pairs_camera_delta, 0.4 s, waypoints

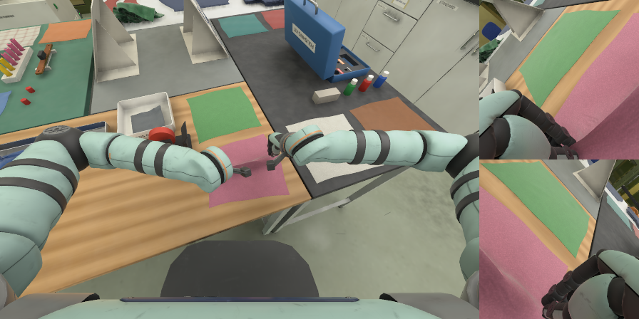R 106 -18 576, 0 50 86, -27 -83 48, 0, tips 12 37 104, 19 45 106, 3 41 105. L -73 25 552, -1 51 86, 26 83 -49, 0, tips 12 -31 105, 17 -43 106, 3 -41 106. Base. Head 0 52. Camera 1349, 0 -51 -86

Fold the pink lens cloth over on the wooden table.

R: position x=+0 y=+1 z=+1 grip=+1 thumb thumb_x=+0 thumb_y=-8 thumb_z=-1 index index_x=+1 index_y=+7 index_z=+1 middle middle_x=+0 middle_y=+8 middle_z=+1 | L: position x=+0 y=+0 z=+0 thumb thumb_x=+3 thumb_y=-26 thumb_z=-12 index index_x=-1 index_y=+16 index_z=-8 middle middle_x=+1 middle_y=+9 middle_z=-5 | base forward=+0 left=+0 turn_left=+0.0
